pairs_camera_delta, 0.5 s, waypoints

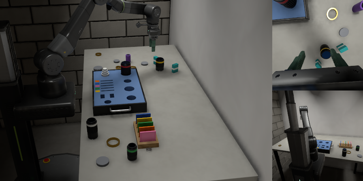R 99 -269 1978, 0 88 48, -13 -48 87, 72. Base. Camera 903, -1 -87 -49

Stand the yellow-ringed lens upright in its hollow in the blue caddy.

position x=+58 y=+20 z=+60 rotation rx=+0.5 ry=+0.1 rz=-0.2 | base forward=+0 left=+0 turn_left=+0.0
